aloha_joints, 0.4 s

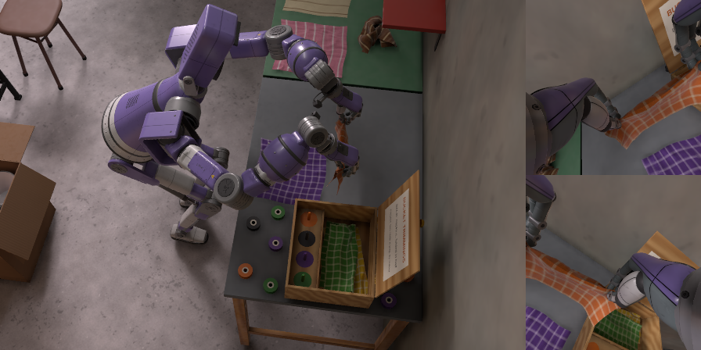R joints 143 45 -73 82 75 -90 35, 635 -235 1064, 1 0 -100, 100 0 1, 0, tips 16 42 123, 21 56 125, 5 55 124, -13 52 122. L joints 143 2 -72 62 64 -95 55, 635 -59 1062, 0 0 -100, -100 0 0, 0, tips 15 -36 126, 20 -49 125, 5 -48 124, -13 -48 122. Torso joints 267. Base. Camera 524 -1144 2583, -7 49 -87, 99 14 -1
[2.502, 0.036, -1.258, 1.077, 1.121, -1.657, 0.967, 0.00, 0.015, -0.036, 0.126, 0.020, -0.049, 0.125, 0.005, -0.048, 0.124, -0.013, -0.048, 0.122, 2.489, 0.780, -1.276, 1.424, 1.312, -1.566, 0.604, 0.00, 0.016, 0.042, 0.123, 0.021, 0.056, 0.125, 0.005, 0.055, 0.124, -0.013, 0.052, 0.122, 0.267, 0.000, 0.000, 0.000]

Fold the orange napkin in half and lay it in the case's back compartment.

[2.503, 0.032, -1.258, 1.073, 1.121, -1.657, 0.966, 0.00, 0.017, -0.053, 0.120, 0.020, -0.041, 0.122, 0.004, -0.047, 0.124, -0.013, -0.048, 0.122, 2.489, 0.783, -1.275, 1.424, 1.313, -1.565, 0.602, 0.00, 0.016, 0.048, 0.121, 0.020, 0.050, 0.123, 0.005, 0.054, 0.124, -0.013, 0.052, 0.122, 0.267, 0.000, -0.029, 0.000]
